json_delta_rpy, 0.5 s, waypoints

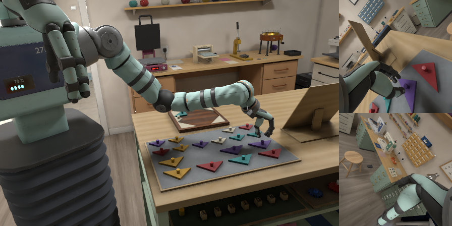R 503 -43 442, -1 0 -100, 100 0 -1, 81, tips 13 -10 103, 18 89 104, 3 90 105. L 383 655 57, 0 0 -100, -42 -91 0, 20, tips 12 -23 105, 20 -56 106, 5 -56 106. Base. Camera 829 -135 522, -73 57 -39, 64 77 -6

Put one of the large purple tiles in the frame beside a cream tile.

{"right": {"position": {"x": 0.2, "y": 0.0, "z": -0.1}}, "left": {"position": {"x": 1.8, "y": -4.3, "z": -24.2}, "grip": 0.22, "thumb": {"thumb_x": 0.2, "thumb_y": -0.7, "thumb_z": 0.0}, "index": {"index_x": 0.0, "index_y": 2.0, "index_z": 0.0}, "middle": {"middle_x": 0.0, "middle_y": 1.0, "middle_z": 0.0}}}
